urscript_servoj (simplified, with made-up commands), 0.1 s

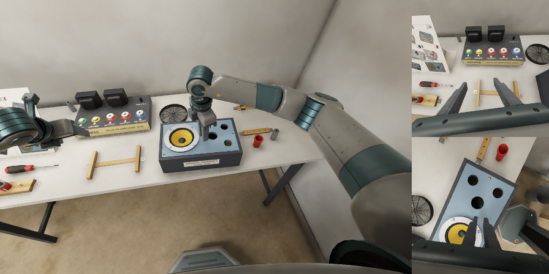R joints 67 20 -75 100 -112 102 147, 580 -50 158, 3 -4 -100, -95 -31 -2, 18. L joints 59 72 -70 127 -137 75 72, 585 425 211, 56 14 -82, 24 -97 0, 78. Torso joints 805. Base. Camera 131 -6 723, 61 -7 -79, -11 -99 0
right: servoj([1.1758, 0.3526, -1.3033, 1.7519, -1.9614, 1.7745, 2.5683])
right: rq_move(220)
left: servoj([1.0308, 1.2652, -1.2280, 2.2193, -2.3831, 1.3077, 1.2642])
left: rq_move(100)
set_torso([0.805])
set_base([0.000, 0.000, 0.0000])

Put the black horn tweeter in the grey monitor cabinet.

right: servoj([1.2117, 0.4712, -1.3324, 1.7892, -1.9804, 1.7604, 2.4133])
set_base([0.000, 0.000, 0.0001])
